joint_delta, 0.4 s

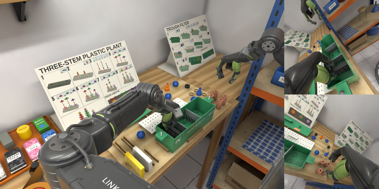R joints -7 60 28 125 56 -89 26, 388 -430 183, 0 0 -100, 99 -17 0, 32, tips 15 23 125, 24 71 125, 6 70 126, -10 40 66, -22 39 59. L joints 78 10 -94 85 89 -47 -16, 429 -130 78, -2 -1 -100, -5 100 -1, 9, tips 15 -34 124, 24 -57 125, 6 -58 125, -10 -42 56, -22 -42 51. Torso joints 459. Base. Camera 110 300 614, 59 -54 -60, -67 -74 0

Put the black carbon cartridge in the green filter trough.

R500500500500500500500501t500500500i500501500m500500500r500500500l500500500 L491499497494494506495491t503488497i498507497m499505498r500499500l501500501 B500500500
